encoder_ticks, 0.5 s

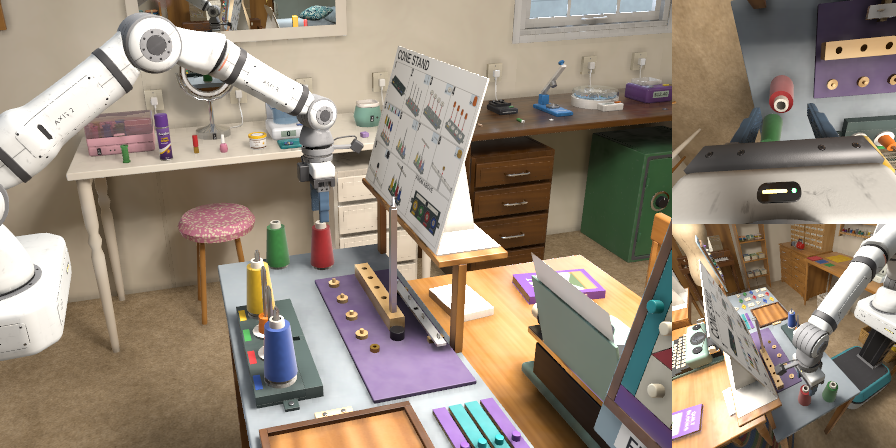R joints -13 51 72 0 57 15, 708 145 139, -1 0 -100, -5 -100 0, 66. Torso joints 504. Camera 355 -1150 671, 27 88 -39, 95 -30 -3
1905,2630,2870,2048,2697,2222,66,504

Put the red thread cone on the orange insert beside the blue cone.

1901,2642,2865,2050,2687,2224,66,504
